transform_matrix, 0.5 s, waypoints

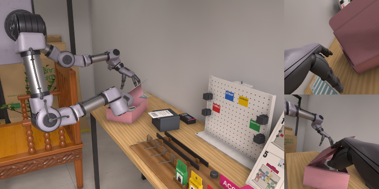R 479 -140 109, 24 71 -67, 77 29 58, 27, tips 14 39 124, 26 106 124, 5 58 126, -11 52 120, -30 54 109. L 695 73 113, 6 -9 -99, -60 79 -11, 96, tips 15 12 123, 26 -101 126, 5 -106 126, -16 -106 122, -39 -99 105. Base. Camera -215 -1241 588, 58 75 -31, 79 -61 0
right matrix: -0.599 0.765 0.237 0.479 0.647 0.288 0.706 -0.140 0.472 0.576 -0.668 0.109; gripper: 0.027; thumb: 0.014 0.039 0.124; index: 0.026 0.106 0.124; middle: 0.005 0.058 0.126; ring: -0.011 0.052 0.120; little: -0.030 0.054 0.109
left matrix: -0.799 -0.597 0.064 0.695 -0.601 0.794 -0.094 0.073 0.005 -0.114 -0.993 0.113; gripper: 0.096; thumb: 0.015 0.012 0.123; index: 0.026 -0.101 0.126; middle: 0.005 -0.106 0.126; ring: -0.016 -0.106 0.122; little: -0.039 -0.099 0.105
base: 0.000 0.000 0.000

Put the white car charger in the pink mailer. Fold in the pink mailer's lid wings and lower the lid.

right matrix: -0.594 0.770 0.234 0.478 0.652 0.291 0.700 -0.140 0.471 0.568 -0.675 0.107; gripper: 0.013; index: 0.026 0.094 0.128; middle: 0.005 0.061 0.127; ring: -0.011 0.052 0.119; little: -0.030 0.053 0.108
left matrix: -0.818 -0.571 0.077 0.670 -0.572 0.790 -0.221 0.072 0.065 -0.225 -0.972 0.155; thumb: 0.015 0.012 0.124; index: 0.026 -0.106 0.124; middle: 0.005 -0.107 0.126; little: -0.040 -0.102 0.103
